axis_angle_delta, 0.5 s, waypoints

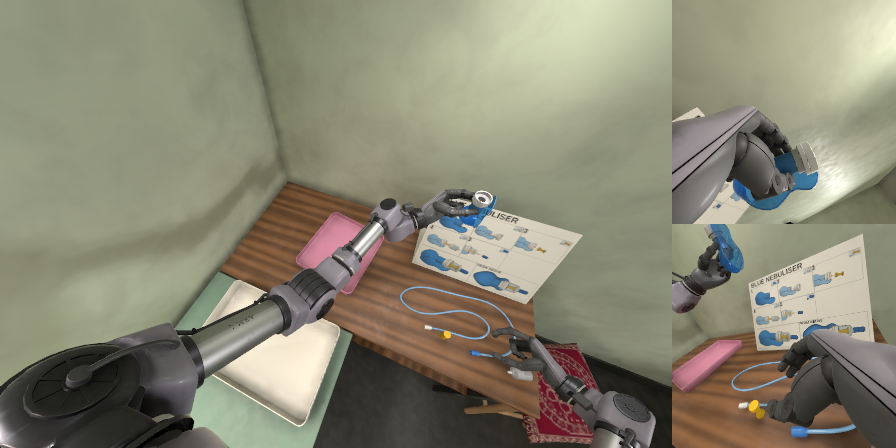R 556 -280 123, -23 79 -57, 96 29 0, 41, tips 15 19 124, 23 75 125, 5 75 125, -11 40 66, -27 37 60. L 751 -23 379, 18 -91 36, -98 -20 -1, 22, tips 9 -25 124, 22 -62 125, 5 -63 124, -12 -44 56, -28 -40 51. Base. Head 37 56. Camera 217 44 851, 45 34 -83, 60 -80 0

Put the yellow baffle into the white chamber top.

right position: 0.0 -0.3 0.1; rotation: -1.00 -0.01 -0.02 0.1; gripper: 4.2; thumb: 0.0 0.0 0.0; index: 0.0 0.0 0.0; middle: 0.0 0.0 0.0; ring: 0.0 0.0 0.0; little: 0.0 -0.1 0.0
left position: 0.0 -0.2 0.0; rotation: -1.00 -0.01 0.09 0.1; gripper: 0.7; thumb: 0.4 -2.0 -0.6; index: -0.1 1.0 -0.3; middle: 0.0 0.9 -0.4; ring: 0.0 0.0 0.0; little: 0.0 0.1 0.1
base: 0.0 1.4 0.0
